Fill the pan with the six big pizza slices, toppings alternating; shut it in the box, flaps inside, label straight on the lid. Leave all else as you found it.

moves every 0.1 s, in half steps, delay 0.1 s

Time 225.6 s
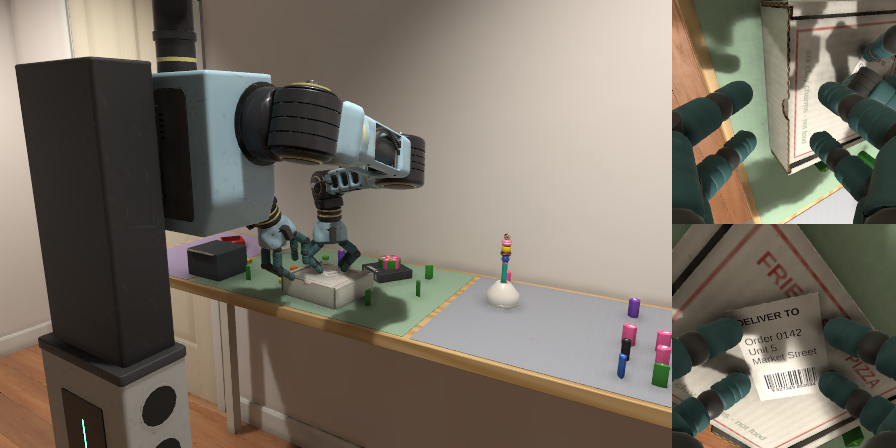C513 R496598550501600502599498516042t519471613i519529613m481529613r481471613e528524482 L475588527531587538557451566038t518528631i519474631m481473631r481526631e397544552

L541536490t500501500
L528542503r500502500
L517542508
Rm500499500 L511538508
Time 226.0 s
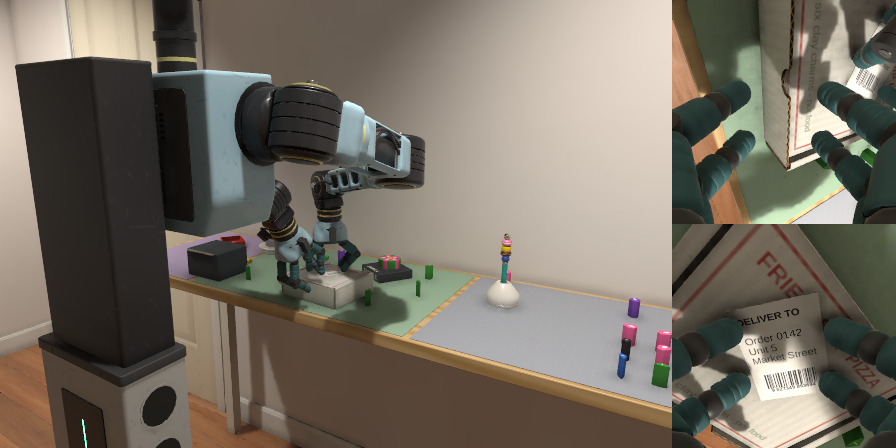C513 R496598550501600502599498516042t519471613i519529613m481529613r481471613e528524482 L483593524531587540554450567039t518528631i519472631m481472631r481527631e405547548

Rt500502498 L506534506
L503528503
L500520500
Rm500499499
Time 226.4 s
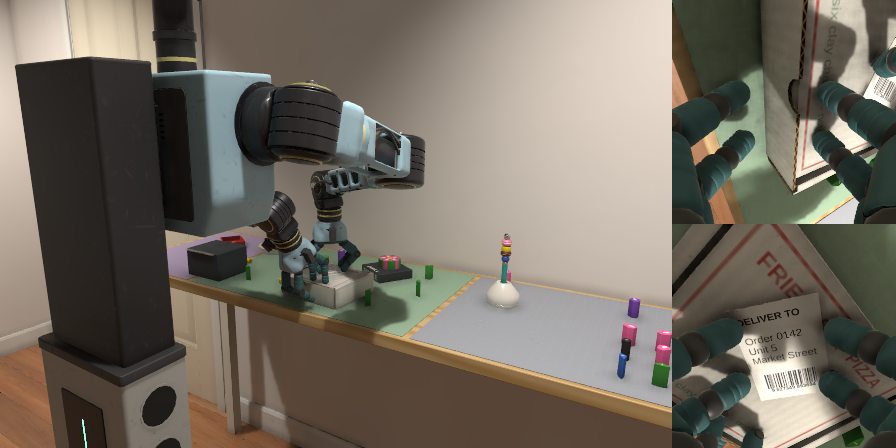C513 R496598550501600502599498516042t519471613i519529613m481529613r481471613e528524482 L485599526531586540554450567040t518528631i519472631m481472632r481528631e405548547

L501512501499498501500
Lt500499500i500501500m500502499
Lt500495499i500507499m500507498r500493499
Rm500498499 Lt500492499i500512498m500512497r500488498
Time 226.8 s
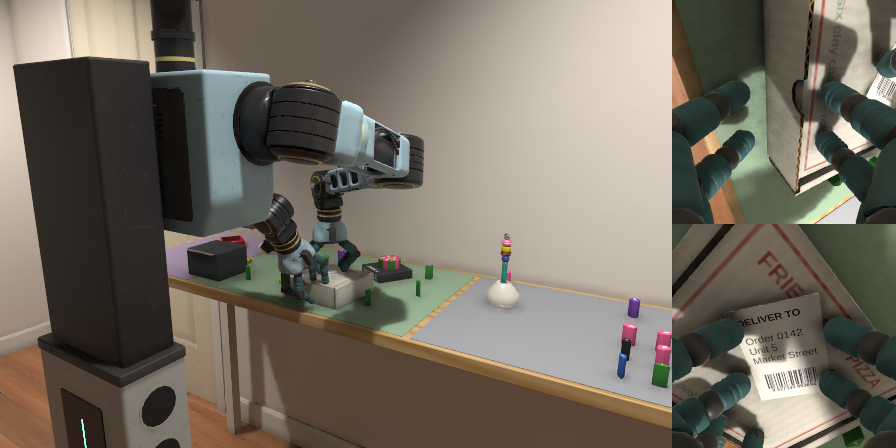C513 R496598550501600502599498516041t519471613i519529613m481529613r481471613e528524482 L484599525532586541553448567042t518530631i519472631m481472631r481530631e405549547

R501506496499506501500 Lt500490498i500514497m500513497r500485497
R501506496500512503500 Li500508498m500508498r500487498
R501506496500518503500 Lt500494499i500501500m500499500r500490499
R501506496501524501500 Lt500496500i500495501m500495501r500494499
